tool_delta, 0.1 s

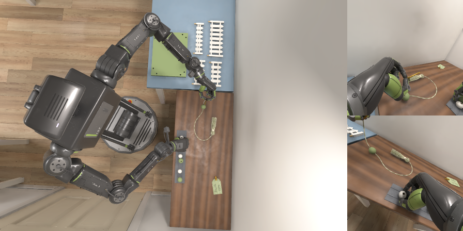R 51 1239 -3, 2 97 25, 100 -1 -5, 10, tips 15 29 124, 15 64 125, 6 43 69, -10 40 62, -21 39 56. L 193 1149 211, -3 58 -81, -95 23 21, 0, tips 19 -37 106, 20 -51 108, 6 -44 64, -10 -42 57, -22 -42 52. Base. Camera 1263, 0 99 11, 100 0 0

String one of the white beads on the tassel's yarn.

R500500499500500500490t501507498i501493498m500500497r500500497l500500499 L500500500t501496498i500503498m500500500r500500500l500500500 B500500500
